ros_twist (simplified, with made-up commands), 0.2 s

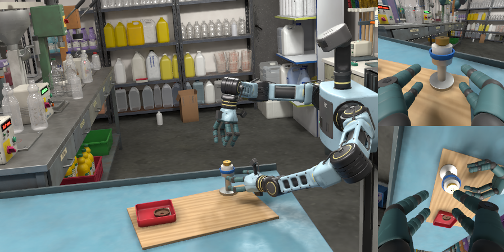R 523 20 215, 19 12 -97, -54 84 0, 41, tips 18 -28 131, 19 28 131, -19 28 131, -19 -28 131. L 482 113 86, 57 -80 -19, -82 -58 0, 68, tips 18 42 131, 19 -42 131, -19 -42 131, -19 42 131. Base. Camera 582 1732 771, 4 -96 -27, -100 -2 -8

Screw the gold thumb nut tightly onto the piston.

right_twist: {linear: {x: -0.005, y: -0.013, z: 0.008}, angular: {x: 0.01, y: -0.05, z: 0.06}}
right_gripper: {position: 0.041}
right_thumb: {thumb_x: 0.000, thumb_y: 0.000, thumb_z: 0.000}
right_index: {index_x: 0.000, index_y: 0.000, index_z: 0.000}
right_middle: {middle_x: 0.000, middle_y: 0.000, middle_z: 0.000}
right_ring: {ring_x: 0.000, ring_y: 0.000, ring_z: 0.000}
left_twist: {linear: {x: -0.051, y: 0.072, z: 0.062}, angular: {x: 0.00, y: 0.00, z: 0.00}}
left_gripper: {position: 0.068}
left_thumb: {thumb_x: 0.000, thumb_y: 0.000, thumb_z: 0.000}
left_index: {index_x: 0.000, index_y: 0.000, index_z: 0.000}
left_middle: {middle_x: 0.000, middle_y: 0.000, middle_z: 0.000}
left_ring: {ring_x: 0.000, ring_y: 0.000, ring_z: 0.000}
cmd_vel: {linear: {x: 0.000, y: 0.000}, angular: {z: 0.00}}
